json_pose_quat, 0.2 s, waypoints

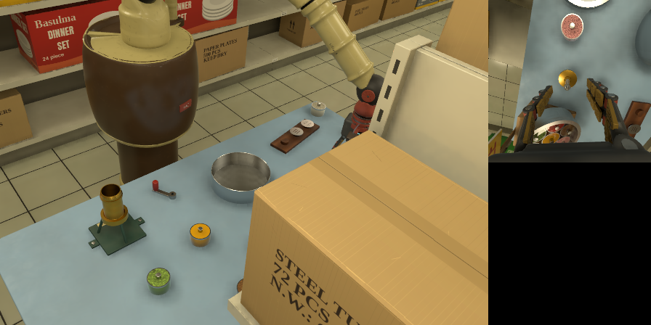R 785 79 129, 0 0 -100, -100 -10 0, 76. Base. Camera 1043 -973 977, -39 66 -64, 82 57 8
{"arm": {"position": [0.785, 0.079, 0.129], "rotation": [0.002, 0.740, -0.672, 0.000], "gripper": 0.076}, "base": [0.000, 0.000, 0.000]}

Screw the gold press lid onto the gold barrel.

{"arm": {"position": [0.790, 0.079, 0.088], "rotation": [0.002, 0.740, -0.673, 0.001]}}
